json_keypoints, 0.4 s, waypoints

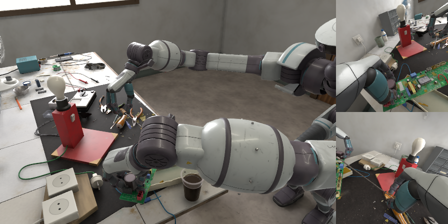R 927 -424 104, 7 26 -96, 100 2 8, 11, tips 22 41 153, 30 73 154, 5 72 155. L 1041 -70 95, -17 -15 -97, -74 68 2, 25, tips 20 -33 153, 31 -78 154, 5 -79 154. Camera 1165 380 603, -41 -74 -53, -86 50 -2
{"right": {"points": [918.6, -455.8, 219.5, 911.8, -424.8, 102.7, 942.8, -424.2, 105.2], "thumb": [21.7, 40.9, 153.0], "index": [30.4, 73.4, 154.2], "middle": [5.3, 71.6, 154.7]}, "left": {"points": [1060.7, -51.9, 212.0, 1024.0, -55.2, 95.6, 1057.1, -85.7, 94.7], "thumb": [19.6, -33.2, 152.8], "index": [30.7, -78.4, 154.2], "middle": [5.3, -78.8, 153.9]}}

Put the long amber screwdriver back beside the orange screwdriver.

{"right": {"points": [877.0, -503.5, 222.9, 877.6, -479.8, 104.9, 896.9, -485.1, 105.6], "thumb": [23.3, 61.3, 146.2], "index": [29.8, 61.8, 150.2], "middle": [6.0, 62.7, 150.8]}, "left": {"points": [1043.2, -98.1, 213.7, 1011.8, -103.3, 97.0, 1031.8, -125.8, 96.5], "thumb": [23.2, -64.2, 142.9], "index": [28.7, -58.4, 146.2], "middle": [6.3, -68.8, 150.9]}}
